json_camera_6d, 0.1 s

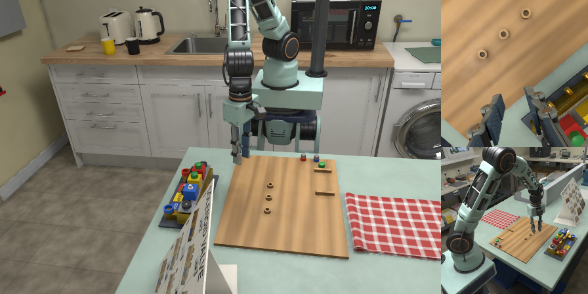R 63 22 1085, 4 86 51, -61 43 -67, 34. Base. Camera 709, -5 -86 -51
{"arm": {"position": [0.063, 0.022, 1.085], "rotation": [0.793, 0.278, -0.542, -0.608, 0.426, -0.670], "gripper": 0.034}, "base": [0.000, 0.000, 0.000]}

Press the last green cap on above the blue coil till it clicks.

{"arm": {"position": [0.125, 0.017, 1.106], "rotation": [0.656, 0.357, -0.665, -0.753, 0.369, -0.544], "gripper": 0.034}, "base": [0.000, 0.000, 0.000]}
